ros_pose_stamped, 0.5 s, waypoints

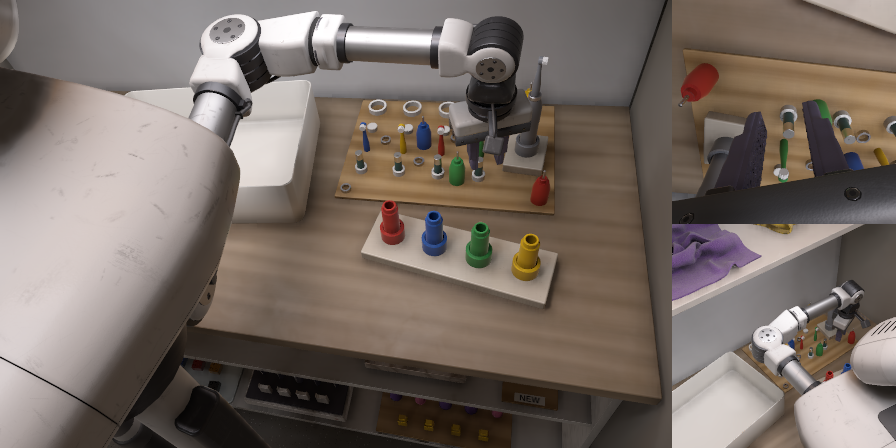R 687 -263 128, 10 2 -100, -51 86 -3, 30. Base. Camera 52 -391 800, 51 36 -78, 40 -90 -16
pose: {position: {x: 0.6868, y: -0.2632, z: 0.1283}, orientation: {x: -0.262, y: 0.964, z: -0.005, w: 0.048}}
gripper: {position: 0.0300}
base: {forward: 0.0000, left: 0.0000, turn_left: 0.000}

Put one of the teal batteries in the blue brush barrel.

pose: {position: {x: 0.7327, y: -0.1656, z: 0.1092}, orientation: {x: -0.433, y: 0.901, z: -0.006, w: 0.002}}
base: {forward: -0.0003, left: 0.0001, turn_left: 0.000}
